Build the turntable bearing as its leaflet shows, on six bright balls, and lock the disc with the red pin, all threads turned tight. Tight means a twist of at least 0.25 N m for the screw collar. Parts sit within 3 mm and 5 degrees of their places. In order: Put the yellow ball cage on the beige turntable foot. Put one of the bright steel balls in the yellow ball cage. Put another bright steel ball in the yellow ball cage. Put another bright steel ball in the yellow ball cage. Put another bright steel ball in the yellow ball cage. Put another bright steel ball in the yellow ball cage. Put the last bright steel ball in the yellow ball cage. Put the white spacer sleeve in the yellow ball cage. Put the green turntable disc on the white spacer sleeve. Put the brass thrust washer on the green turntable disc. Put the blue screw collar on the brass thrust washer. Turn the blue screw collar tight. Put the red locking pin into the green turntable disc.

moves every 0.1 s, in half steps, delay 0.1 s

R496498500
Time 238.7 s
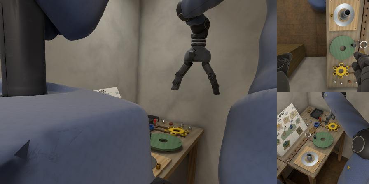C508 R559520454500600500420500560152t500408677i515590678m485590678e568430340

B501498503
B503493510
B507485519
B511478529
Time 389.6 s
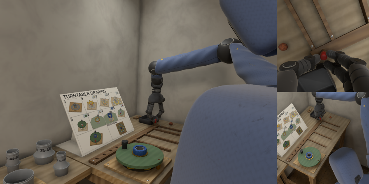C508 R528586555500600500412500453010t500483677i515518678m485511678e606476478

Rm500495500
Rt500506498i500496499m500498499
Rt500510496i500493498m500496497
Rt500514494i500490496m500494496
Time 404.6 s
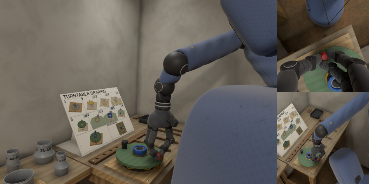C508 R520583425497600497412496453002t500486676i515517679m485502675e617459468

Rt500498500i500502500m500503500
Rt500497500i500504500m500504501
Rt500496500i500504500m500505501
Rt500489500i500509499m500517502
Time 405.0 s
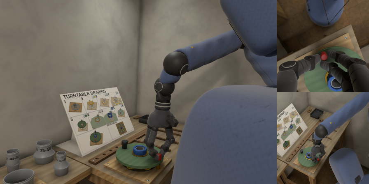C508 R520583425497600497412496453009t500482676i515521679m485505675e618459468

Ri500505499m500518502
R500498498t500494500m500516502
hold
R500494498t500496500i500503500m500508501
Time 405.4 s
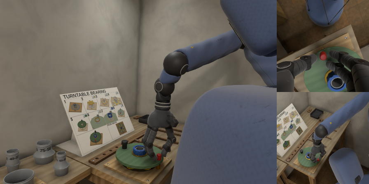C508 R520583425497600497412496453029t500473676i515526678m485522677e618459468

R498474498t500488500i500512500m500514501
R498452498t500480500i500520500m500521501e521474481
R500434496t500479500i500522500m500522500e529464473
R500424496i500515500e531464471
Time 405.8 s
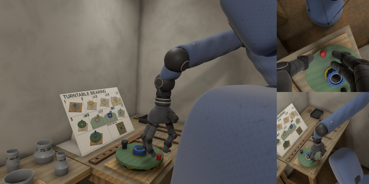C508 R520574425496600497412496453065t500455676i515543678m485542678e622454464

R498422498e531466471
R496426498e527470473
R498440498e521476477
R498456498
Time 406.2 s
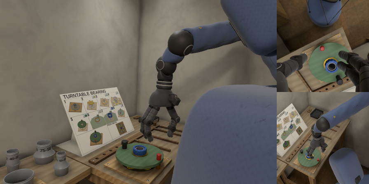C508 R520560425496600497412495453079t500448676i515550678m485550678e627447457

R498476498
hold
R498498498
hold
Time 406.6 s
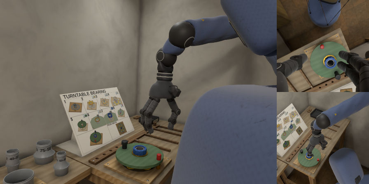C508 R520556425497600497412496453079t500448676i515550678m485550678e628446456

hold
R500498496
hold
hold
hold
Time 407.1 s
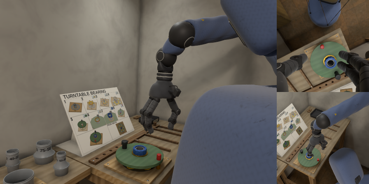C508 R520556425497600497412496453079t500448676i515550678m485550678e628446456

hold
hold
hold
hold
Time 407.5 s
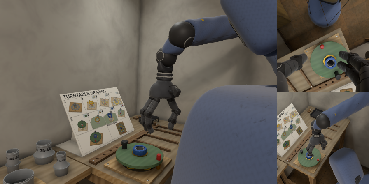C508 R520556425497600497412496453079t500448676i515550678m485550678e628446456

hold
hold
hold
hold
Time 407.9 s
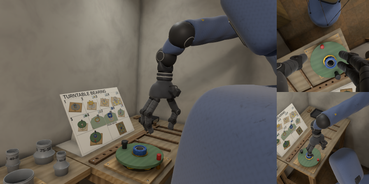C508 R520556425497600497412496453079t500448676i515550678m485550678e628446456

done
